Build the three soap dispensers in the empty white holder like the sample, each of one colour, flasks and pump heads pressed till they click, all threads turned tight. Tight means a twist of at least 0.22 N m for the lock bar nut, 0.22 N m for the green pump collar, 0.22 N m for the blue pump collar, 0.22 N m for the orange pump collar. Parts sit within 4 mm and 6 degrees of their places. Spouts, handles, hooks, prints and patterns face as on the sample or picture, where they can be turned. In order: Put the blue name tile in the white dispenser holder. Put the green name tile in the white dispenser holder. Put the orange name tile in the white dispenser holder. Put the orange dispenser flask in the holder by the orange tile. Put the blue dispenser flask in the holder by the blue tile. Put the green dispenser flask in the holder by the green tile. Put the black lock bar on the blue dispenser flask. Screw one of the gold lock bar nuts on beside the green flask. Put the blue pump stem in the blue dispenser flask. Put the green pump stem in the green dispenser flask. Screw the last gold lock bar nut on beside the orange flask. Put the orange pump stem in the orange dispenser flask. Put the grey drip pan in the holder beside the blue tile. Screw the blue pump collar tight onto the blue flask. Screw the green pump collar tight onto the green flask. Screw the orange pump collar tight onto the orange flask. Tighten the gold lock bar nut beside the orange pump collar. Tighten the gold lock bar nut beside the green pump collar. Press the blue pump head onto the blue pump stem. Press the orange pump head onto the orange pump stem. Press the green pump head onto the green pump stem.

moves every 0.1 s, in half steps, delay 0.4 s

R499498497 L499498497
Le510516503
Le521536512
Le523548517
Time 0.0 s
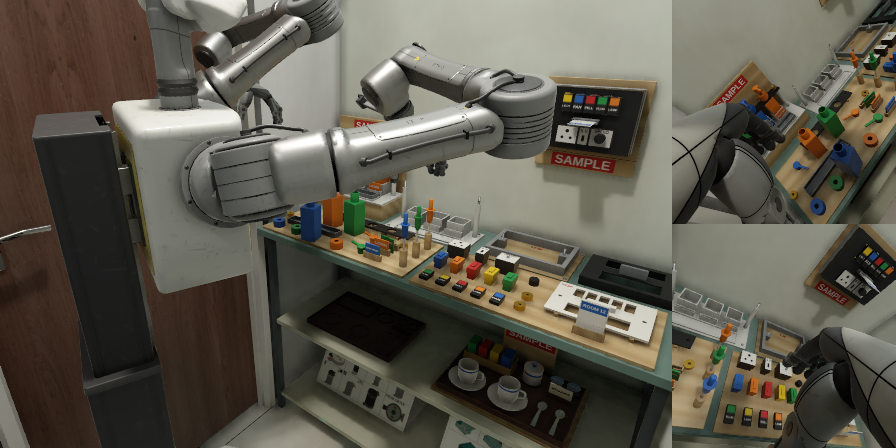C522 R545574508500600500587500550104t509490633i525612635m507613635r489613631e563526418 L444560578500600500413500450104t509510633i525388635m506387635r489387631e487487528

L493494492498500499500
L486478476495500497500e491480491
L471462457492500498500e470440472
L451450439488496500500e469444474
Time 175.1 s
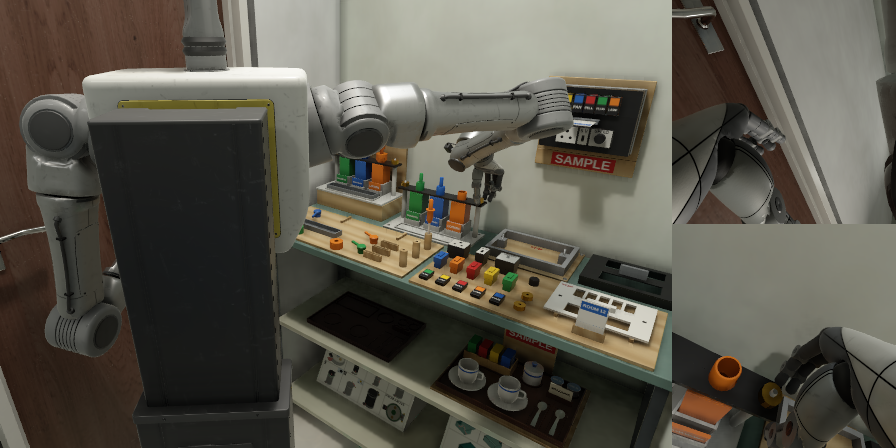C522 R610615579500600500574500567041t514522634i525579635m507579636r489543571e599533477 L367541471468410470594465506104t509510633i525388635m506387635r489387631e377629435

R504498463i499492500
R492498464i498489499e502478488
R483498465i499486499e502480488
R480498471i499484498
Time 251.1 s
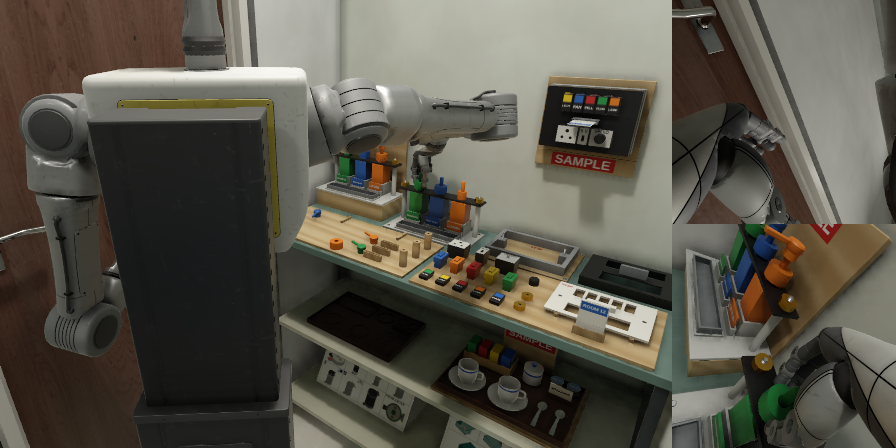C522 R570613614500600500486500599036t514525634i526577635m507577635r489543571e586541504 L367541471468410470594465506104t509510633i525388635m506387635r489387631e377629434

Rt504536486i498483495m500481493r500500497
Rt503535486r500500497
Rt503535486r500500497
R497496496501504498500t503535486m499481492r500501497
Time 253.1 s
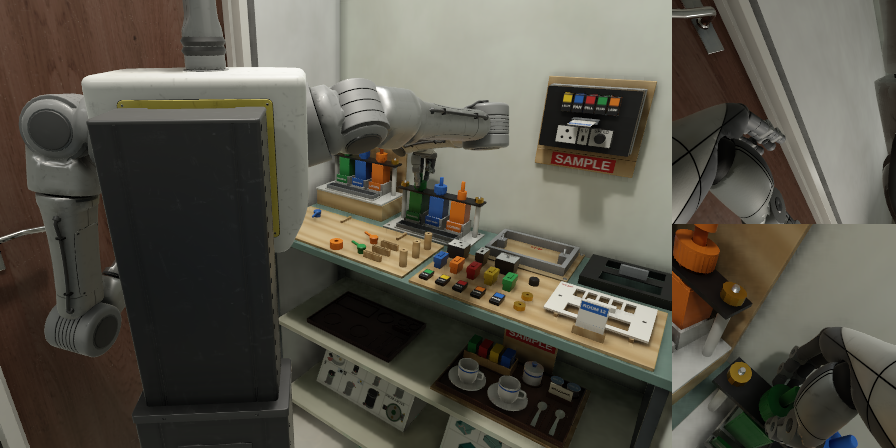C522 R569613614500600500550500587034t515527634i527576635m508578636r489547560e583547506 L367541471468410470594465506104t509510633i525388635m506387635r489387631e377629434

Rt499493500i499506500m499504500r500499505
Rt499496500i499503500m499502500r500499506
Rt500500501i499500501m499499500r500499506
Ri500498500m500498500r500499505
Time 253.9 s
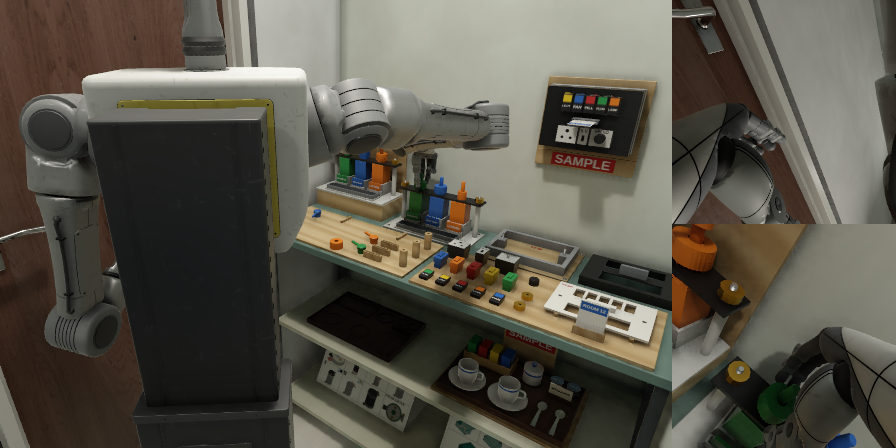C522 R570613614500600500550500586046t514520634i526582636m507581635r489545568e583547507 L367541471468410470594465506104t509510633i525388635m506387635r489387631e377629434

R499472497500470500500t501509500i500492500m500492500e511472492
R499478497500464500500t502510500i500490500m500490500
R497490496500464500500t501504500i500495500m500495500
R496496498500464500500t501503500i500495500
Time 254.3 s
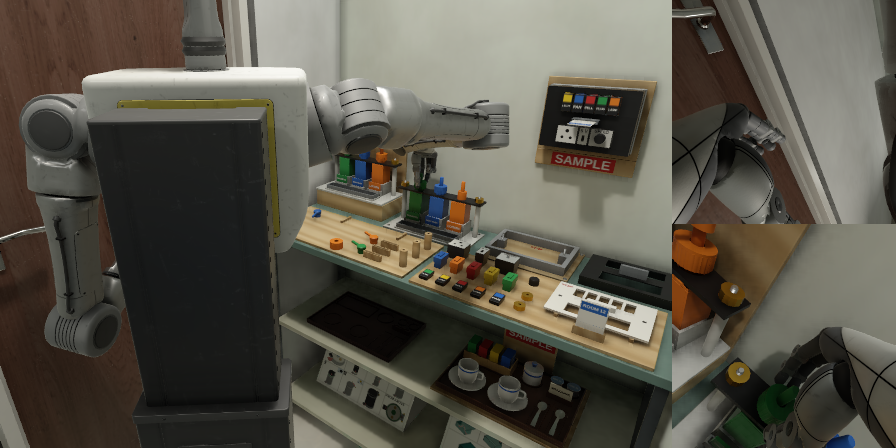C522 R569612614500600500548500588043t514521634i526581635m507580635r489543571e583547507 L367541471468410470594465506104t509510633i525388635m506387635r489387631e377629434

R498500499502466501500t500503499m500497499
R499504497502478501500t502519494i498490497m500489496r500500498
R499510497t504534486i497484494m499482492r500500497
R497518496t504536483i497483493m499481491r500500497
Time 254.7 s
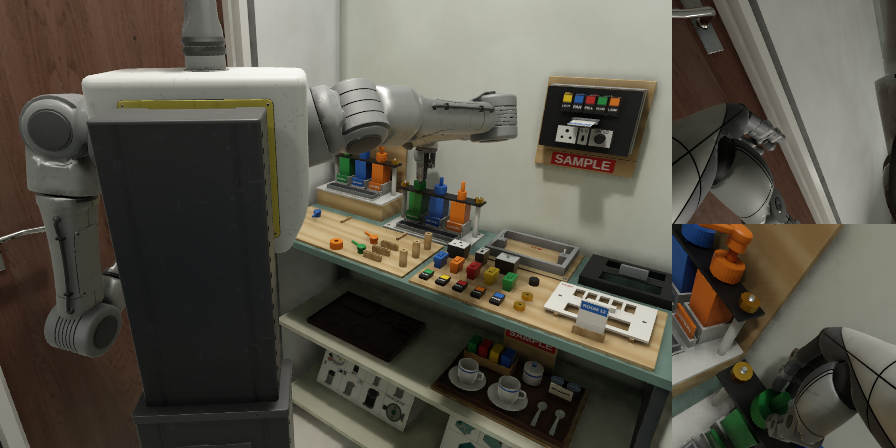C522 R570609614501600500520500598025t515530634i526571635m507572636r489544571e586541504 L367541471468410470594465506104t509510633i525388635m506387635r489387631e377629434

R497524496497500501500t503530488i498486495m499484493r500500497
R498532495t503528489i498487496r500500497
R498536495t502525490i498488496m500486494r500500497
R495538493t502520492i499490497m500488495r500500497
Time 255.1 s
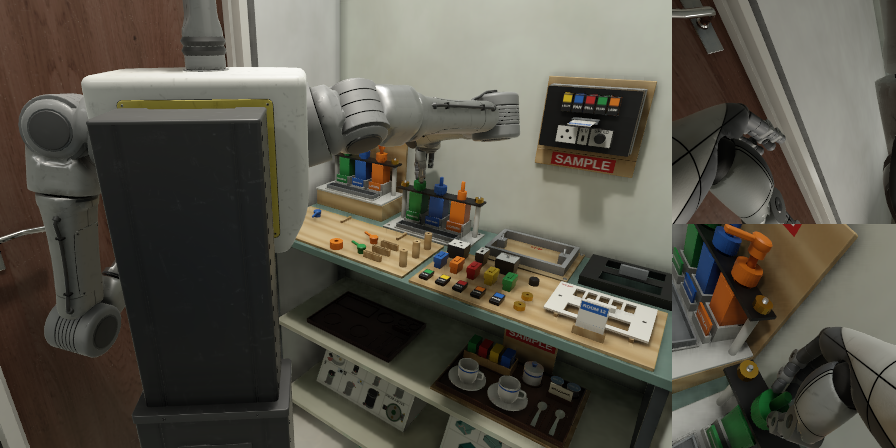C522 R570609614500600501510499599020t516533634i525569635m506571635r489544569e586541503 L367541470468410470594465506104t509510633i525388635m506387635r489387631e377629434

Rt501517494i499492498m500490496r500501497
R493532496t501516495i499493498r500501497
R492524498t502521493i499491497m500489495r500501497
R490516497t502525491i499489497m500487495r500501498
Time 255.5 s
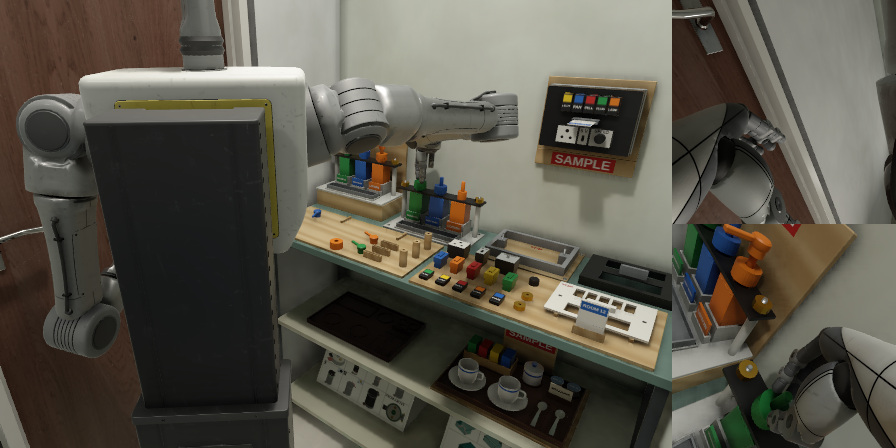C522 R570609615500600502510498599020t516534633i525569635m506571635r489544566e586542504 L367541470468410469593465506104t509510633i525388635m506387635r489387631e377629435

R489510499t503529489i498487496m500485494
R488508498t503532486i498485495m500483493r500501499
Rt503533486i498486495m500484493r500501499
Rt503530488i498487496m500485494
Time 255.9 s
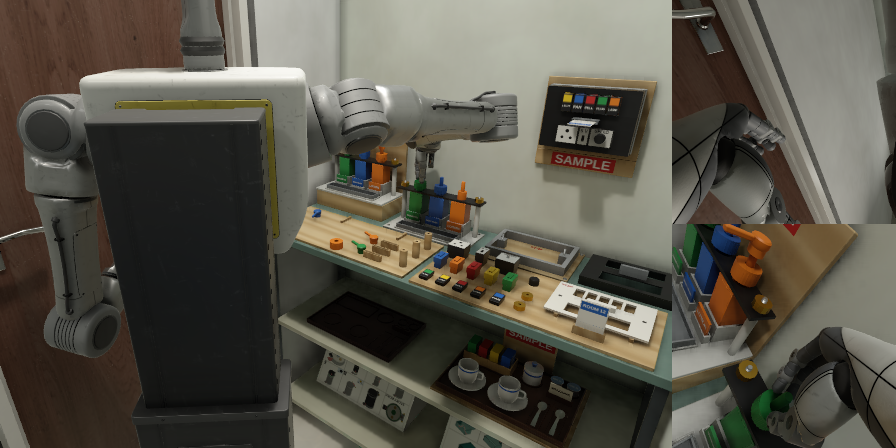C522 R570609615500600501510499599020t516533633i525568634m506570635r489545562e586542504 L367541470468410470594465506104t509510633i525388635m506387635r489387631e377629435

Rt503528489i498489496m500486494
R489508496t502526490m500487494
R492500493t501519494i499494498m500492496r500499502
R496490491t500504499i500502500m501500499r500498506
R495474493t499493500i501508501m501506500r500498507
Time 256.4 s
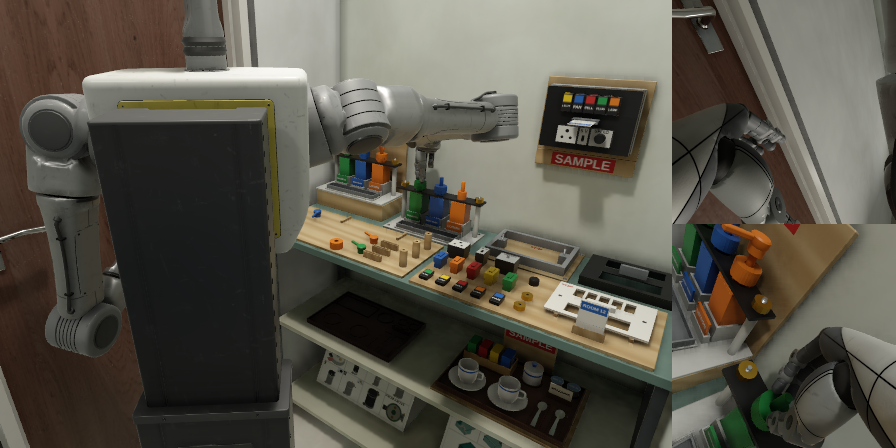C522 R570609615501600500511500599020t516532634i525568634m506570635r489546560e586541504 L367540471468410470594465506104t509510633i525388635m506387635r489387631e377629435

R494456494500502500500t499496501i501503501m501501500r500499506
R493448492500504500500t499492501i500505501m500504501r500499506
R488452489500506500500t499493500i500505500m500505500
R471470477500508500500t498491500i500509500m500509500
R449492465500510500500t499491500i500509500m500508500e507490492
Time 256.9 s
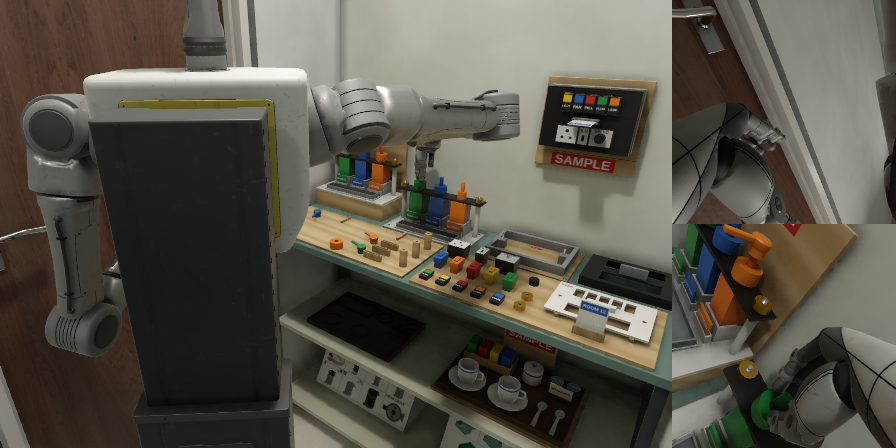C522 R570608615500600500510500599021t516534633i525570634m507572635r489544565e586540503 L367541471468410470594465506104t509510633i525388635m506387635r489387631e377629435

R431514451498514499500
R420528442498516499500i500502500
R413538438499518502500m500501500
R413540438499518502500
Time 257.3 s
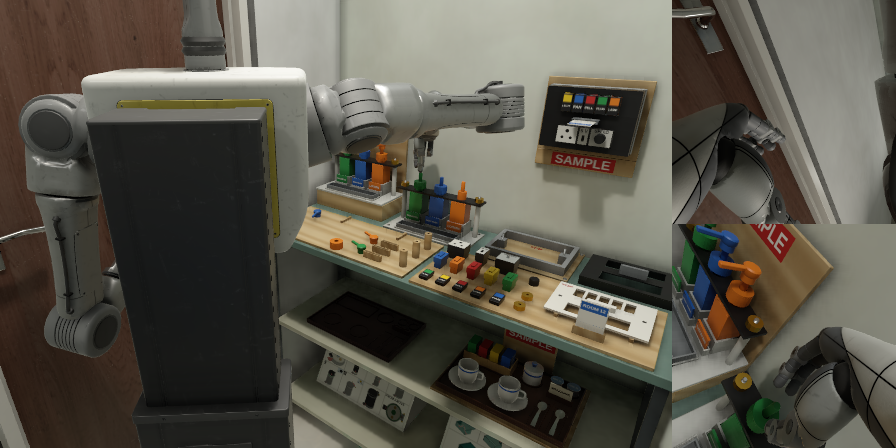C522 R566598612500600500514500599038t514524634i526578635m507578635r489543571e588536501 L367540471468410470594465506104t509510633i525388635m506387635r489387631e377629434

R415540439500518500500
R415540439500518500500
R413542438497518501500
R413542438497518501500e471548528
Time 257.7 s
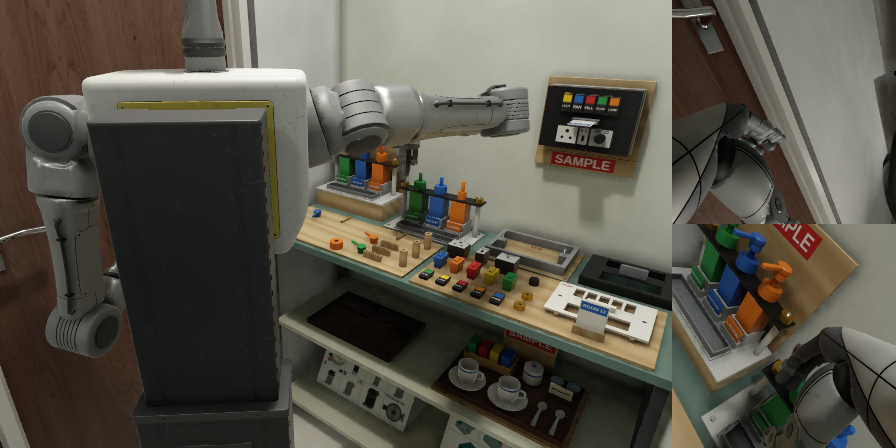C522 R551604600500600500526500597049t513518634i526584635m507583635r489543571e589539499 L367540471468410470594465506104t509510633i525388635m506387635r489387631e377629435

R411540437498518499500
R413540438498518499500
R413542438498518499500
R415542439498518499500e445566534
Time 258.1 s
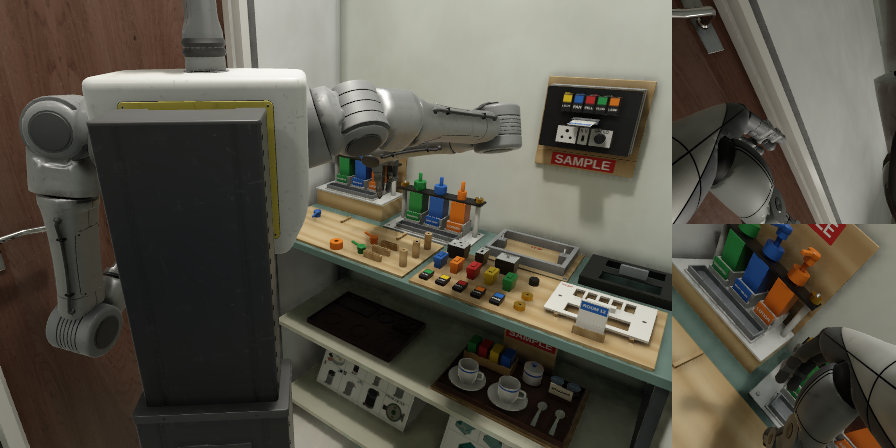C522 R533613587500600501539499592050t513518634i526584635m507584635r489543571e586548501 L367540471468410470594465506104t509510633i525388635m506387635r489387631e377629435

R420548442498518499500e442566530
R428550449498516499500
R450548463500512500500
R472538480500508500500
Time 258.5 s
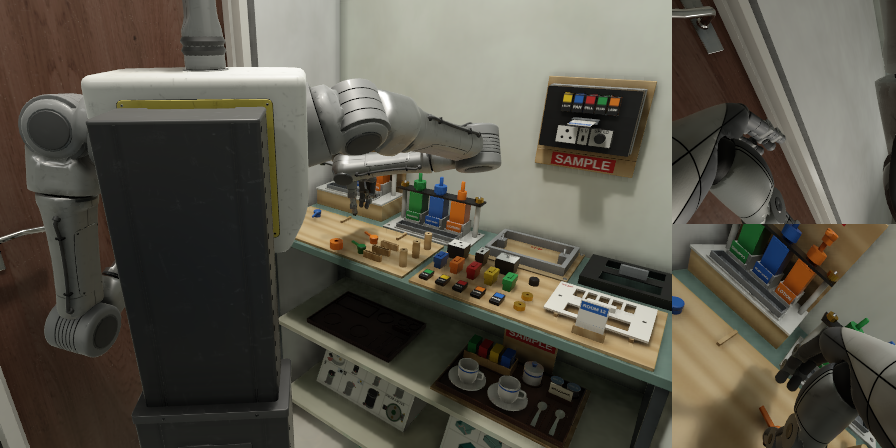C522 R512623572500600500553499585050t513518634i526584635m507584635r489543571e575565509 L367541471468410470594465506104t509510633i525388635m506387635r489387631e377629435

R490522490
R497506496
hold
hold
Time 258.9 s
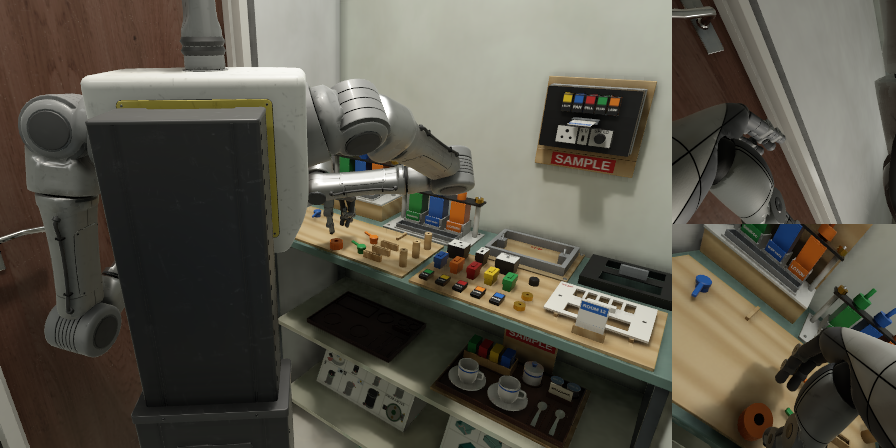C522 R500632564500600501562499579050t513518634i526583635m507584635r489543571e567575511 L367541471468410470593465506104t509510633i525388635m506387635r489387631e377629435

hold
hold
R501498498
R503498499
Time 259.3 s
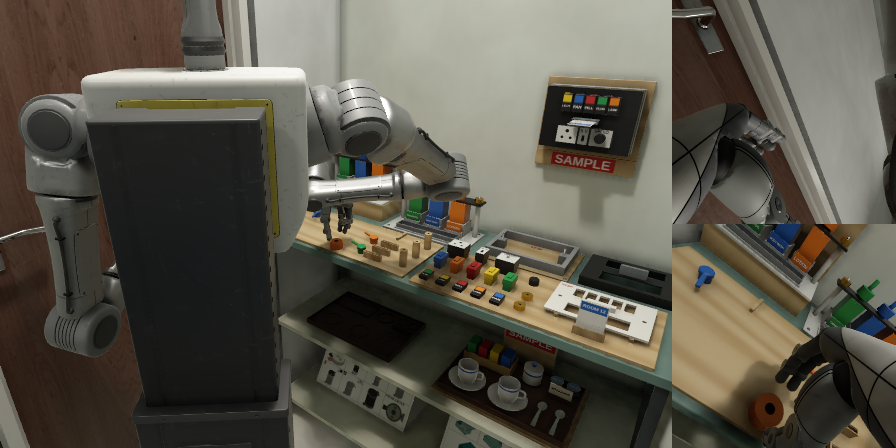C522 R499635562500600500563500578050t513518634i526583635m507584635r489543571e565577511 L367541471468410470594465506104t509510633i525388635m506387635r489387631e377629435

hold
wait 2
R498508499500502500500
R498520499
R499526497
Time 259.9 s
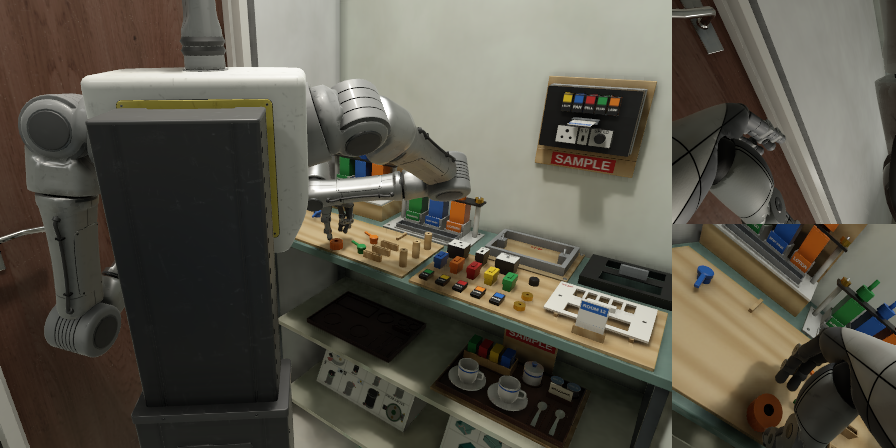C522 R499635563500600500563500578050t513518634i526583635m507584635r489543571e565577511 L367541471468410470594465506104t509510633i525388635m506387635r489387631e377629435

R499524497t500502500i500498500m500498500
R499524497t501505500i500495500m500495500e498504499
R499520497i500495500
R498510499t501504500i500495500m500495500
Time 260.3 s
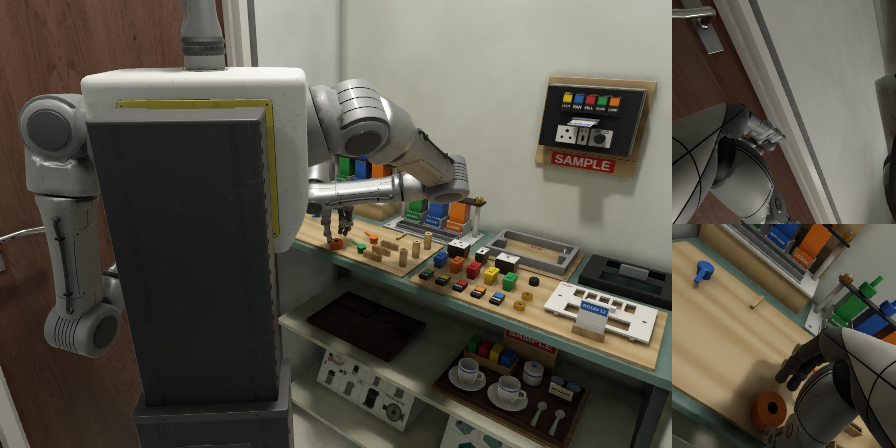C522 R499638563500600500563500577050t513518634i526583635m507584635r489543571e565578511 L367541471468410470594465506104t509510633i525388635m506387635r489387631e377629435

R499502497499500502500t501504500i500495500m500495500
Ri500495500m500495500
Rt501503500i500495500m500495500
R498498499t500499500i500499500m500499500
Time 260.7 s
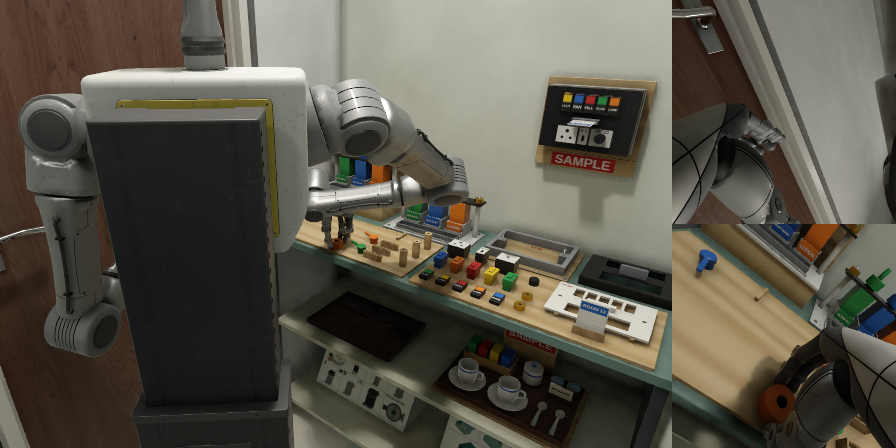C522 R499643563500600500563500577041t514522634i526579635m507579635r489543571e564580510 L367541471468410470594465506104t509510633i525388635m506387635r489387631e377629435

Rt500506499i499498499m500498499r500500499
R498496499t501512498i499496499m500496498r500500497
R501480498t501516497i499494499m500494498
R509460500502498501500t501514497r500500497
R531448506500494500500t501514497i499492498m499493498r500500497
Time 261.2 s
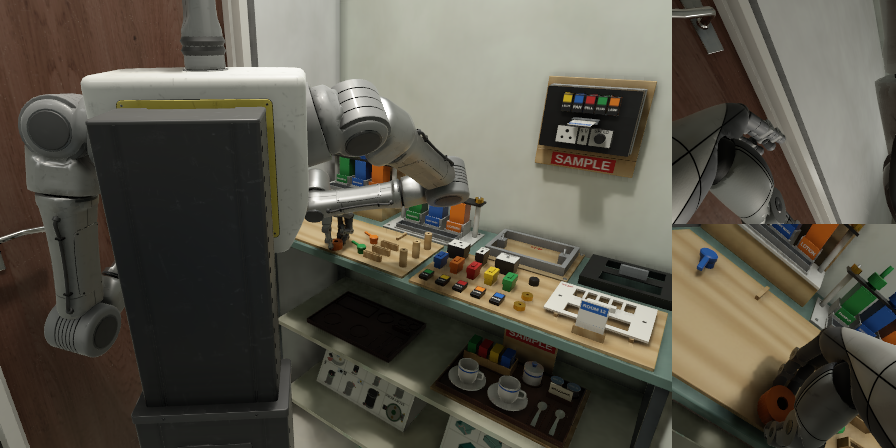C522 R499643563500600499563501577035t514523634i526574636m507574636r489543571e564580510 L367541471468410470594465506104t509510633i525388635m506387635r489387631e377629435

R553442511500492500500t501514497r500500497
R574444518500492500500t501513497m500492498r500500497e560434478
R587452520500492500500t501514497m500493498r500501497e565426469
R592456523500492500500t501514497r500501497e562428461
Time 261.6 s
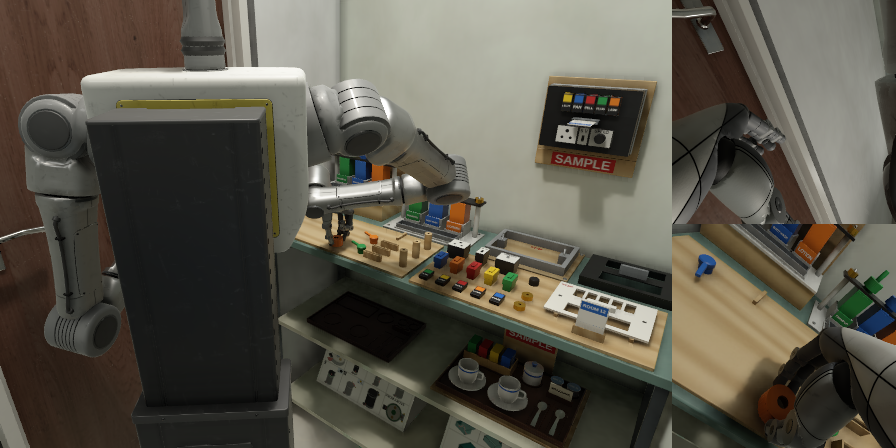C522 R500639563499600500563501578033t514526634i526574636m507575635r489543568e566578510 L367541471468410470594465506104t509510633i525388635m506387635r489387631e377629435

R594458524500492500500t501514497r500501497e556432456
R593458522500490500500t501514497e550432455
R593458522500490500500t500514497r500501498e547430453
R593458522501492498500t500514497e538434457
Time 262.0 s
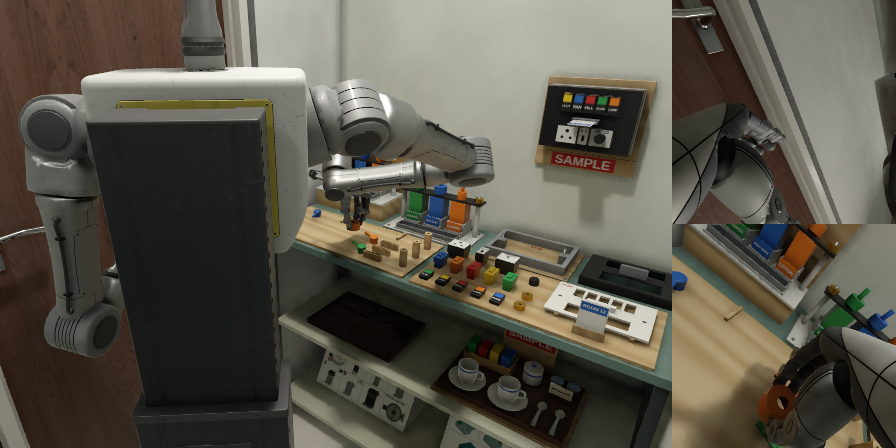C522 R517627568500600500557501582032t514525634i526574635m507574635r489544564e581561503 L367541471468410470594465506104t509510633i525388635m506387635r489387631e377629435

R592458523501492498500t500514497r500502499
R592458523502492501500t500514497
R593458522502492501500t500514497
R593458522500492500500t500514497
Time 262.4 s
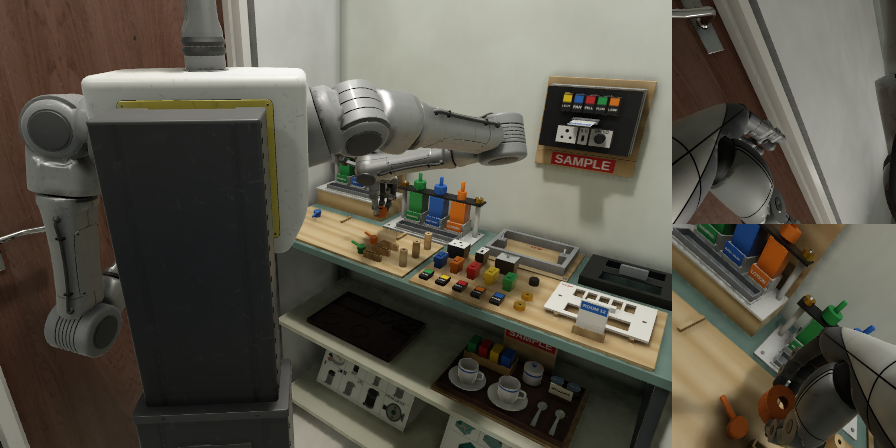C522 R535620573499600499552501585032t514525634i526574635m506574635r489545561e590550495 L367541471468410470594465506104t509510633i525388635m506387635r489387631e377629435

R591458521500492500500t500514497
R592456523501490498500t500514497
R592458523501490498500t500514497
R591458521502492501500t500514497e501462489
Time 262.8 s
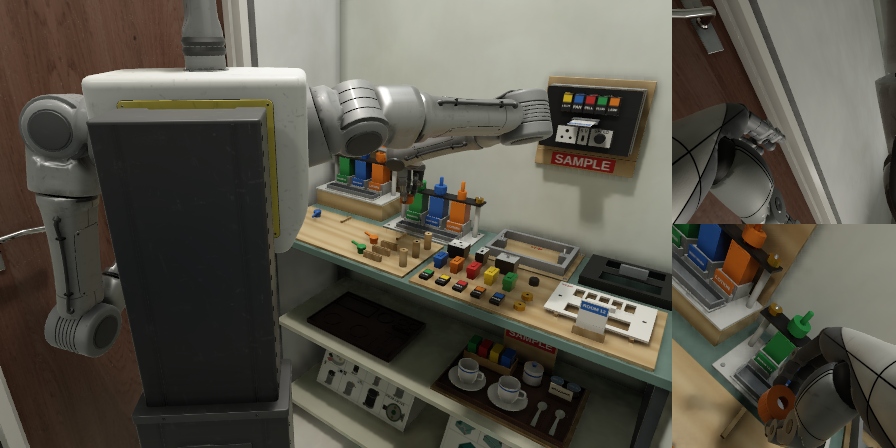C522 R556611578499600499547501588032t514525634i526574635m506574635r489547560e596537486 L367541471468410470594465506104t509510633i525388635m506387635r489387631e377629435

R591460521502492501500t500514497e501468489
R587468520501492498500t500514497
R577480517501494498500t500514497
R552496513501496498500t500514497
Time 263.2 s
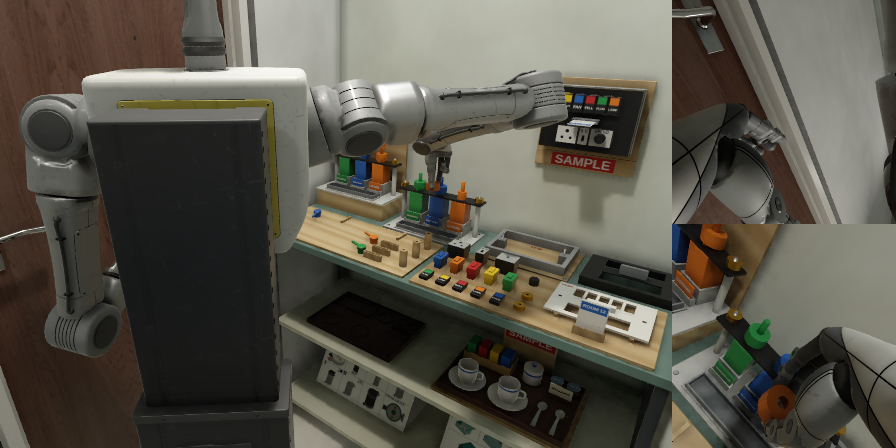C522 R579602585499600499539502592032t514525634i526574635m506574635r489547560e598526480 L367541471468410470594465506104t509510633i525388635m506387635r489387631e377629435

R528510506501496498500t499514497
R509510500t499514497
Rt499514497
Rt499514497
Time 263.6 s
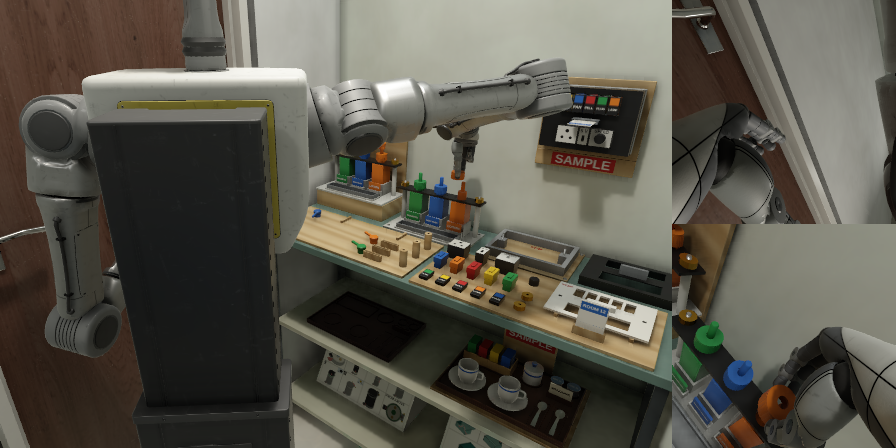C522 R597596589499600499534501594032t514525634i526574635m506574635r489547560e598524480 L367541471468410470594465506104t509510633i525388635m506387635r489387631e377629435

Rt499514497
Rt499514497
Rt499514497
R496498498t499514497
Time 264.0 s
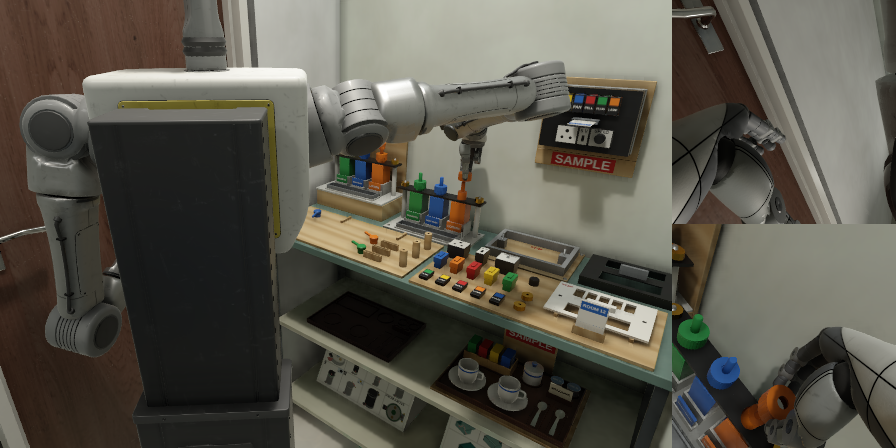C522 R599598590499600499533501594032t514525634i526574635m506574635r489547560e598525480 L367541471468410470594465506104t509510633i525388635m506387635r489387631e377629435

Rt499514497
Rt499514497
Rt499514497
Rt499514497
Rt499514497
R497500501t499514497
R496506503496500498500t499514497
R498516504t498514497
R499522502t498514497
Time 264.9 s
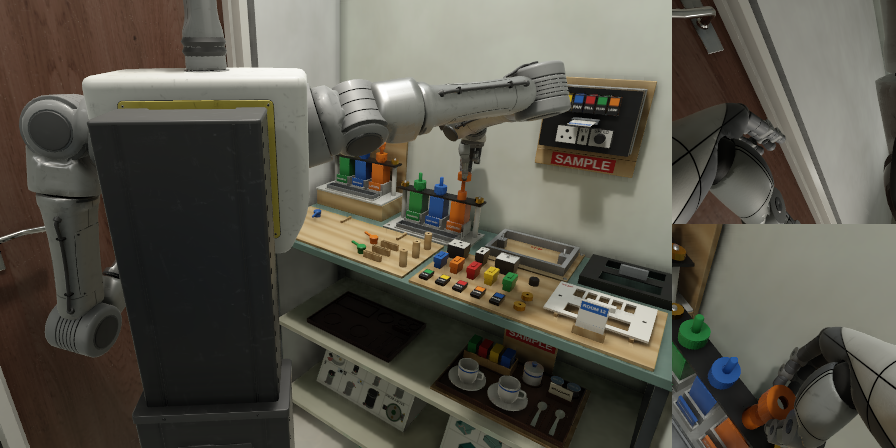C522 R599599590500600499533501594032t514525634i526574635m506574635r489547560e598525480 L367541471468410470594465506104t509510633i525388635m506387635r489387631e377629435

R498526499t498514497
R497526496t498514497
R500524496t498514497
R502520496t498514497
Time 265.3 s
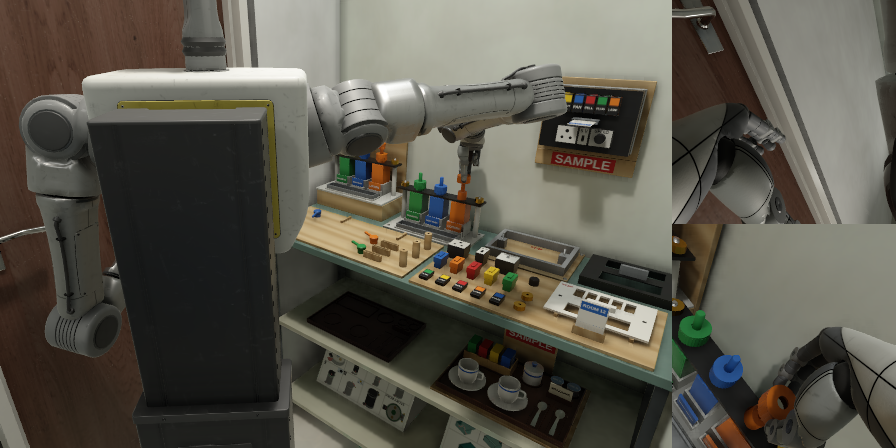C522 R599601591500600497533502594032t514525634i526574635m506574635r489547560e597526482 L367541471468410470594465506104t509510633i525388635m506387635r489387631e377629435

R499518497t498514497
R498516499t498514497
R499512497t498514497
Rt498514497
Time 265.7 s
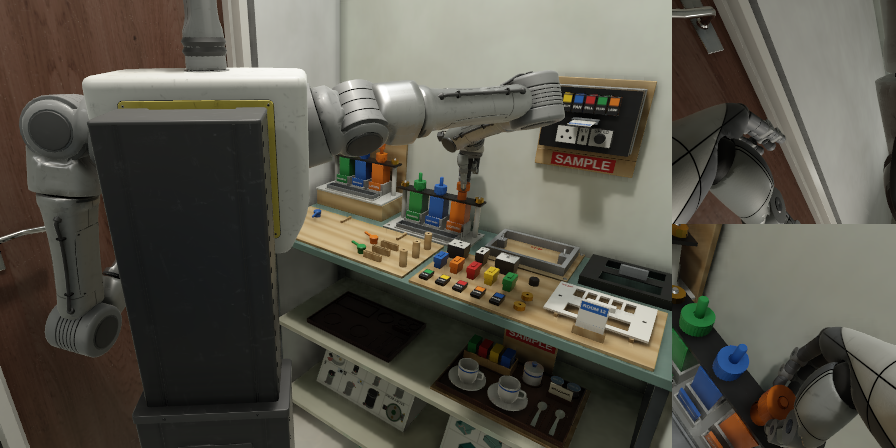C522 R599607591500600497533502594032t514525634i526574635m506574635r489547560e597530483 L367541471468410470594465506104t509510633i525388635m506387635r489387631e377629435

Rt498515497
R499500497t498515497
Rt498515497
R498500495t499507498i500497499m500497499
